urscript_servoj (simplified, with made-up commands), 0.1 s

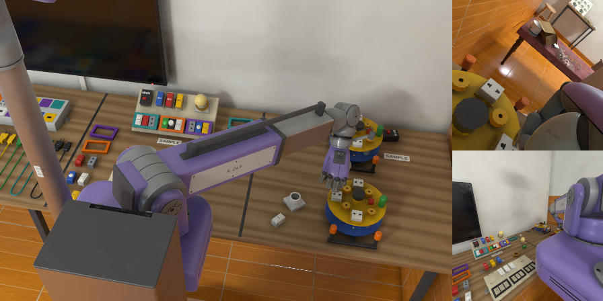R joints 44 79 171 -25 -106 137, 401 -451 132, 0 0 -100, -100 3 0, 0, tips 31 55 84, 18 53 120, 6 41 96, -10 35 89, -24 40 85. Torso joints 702. Base. Camera -623 -305 1312, 68 13 -72, 19 -98 0
servoj([0.7598, 1.3715, 0.171, -0.4316, -1.8586, 2.3911])
rq_move(255)
set_thumb([0.031, 0.055, 0.084])
set_index([0.018, 0.053, 0.120])
set_middle([0.006, 0.041, 0.096])
set_ring([-0.010, 0.035, 0.089])
set_little([-0.024, 0.040, 0.085])
set_torso([0.702])
set_base([0.000, 0.000, 0.0000])

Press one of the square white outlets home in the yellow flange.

set_thumb([0.023, 0.047, 0.081])
set_index([0.018, 0.051, 0.120])
set_middle([0.006, 0.037, 0.089])
set_ring([-0.009, 0.031, 0.080])
set_little([-0.020, 0.033, 0.073])
set_base([0.000, 0.000, 0.0002])
